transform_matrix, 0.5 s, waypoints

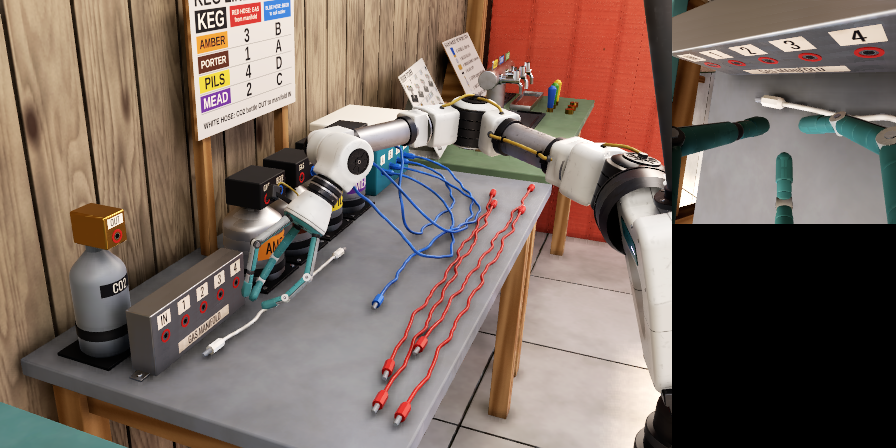R 715 -37 77, 44 51 -74, -48 -56 -67, 31, tips 0 -22 199, 19 11 200, -19 11 199. Base. Camera 357 980 643, 19 -91 -37, -98 -21 0
matrix: 0.759 -0.483 0.436 0.715 -0.651 -0.560 0.513 -0.037 -0.003 -0.673 -0.740 0.077; gripper: 0.031; thumb: 0.000 -0.022 0.199; index: 0.019 0.011 0.200; middle: -0.019 0.011 0.199
base: 0.000 0.000 0.000

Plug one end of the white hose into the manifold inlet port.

matrix: 0.783 -0.464 0.414 0.721 -0.622 -0.581 0.526 -0.018 -0.004 -0.669 -0.743 0.062; index: 0.019 0.012 0.200; middle: -0.019 0.011 0.200
